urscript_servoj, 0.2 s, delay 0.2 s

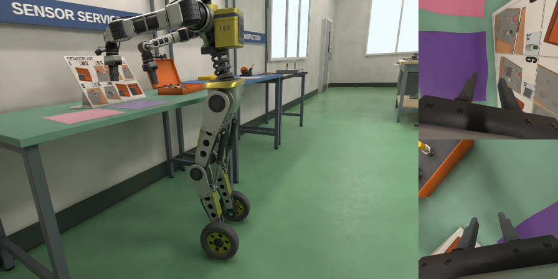R joints 88 29 -104 89 -88 85 8, 444 -144 918, -15 -11 -98, -78 62 5, 41. L joints 80 15 -82 64 -104 92 111, 553 94 958, 3 6 -100, 89 -45 0, 41. Torso joints 459. Base. Camera -379 1312 1011, 31 -91 -28, -95 -31 -5
servoj([1.5315, 0.5145, -1.8088, 1.5540, -1.5304, 1.4828, 0.1313]) # right
rq_move(161) # right
servoj([1.4024, 0.2659, -1.4316, 1.1108, -1.8178, 1.6081, 1.9387]) # left
rq_move(160) # left
set_torso([0.459])
set_base([0.000, 0.000, 0.0000])

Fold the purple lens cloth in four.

servoj([1.4862, 0.2678, -1.7591, 1.3034, -1.5851, 1.3869, -0.1784]) # right
servoj([1.3204, 0.4023, -1.4122, 1.0973, -1.8103, 1.5210, 1.9460]) # left
set_base([0.000, 0.000, -0.0002])
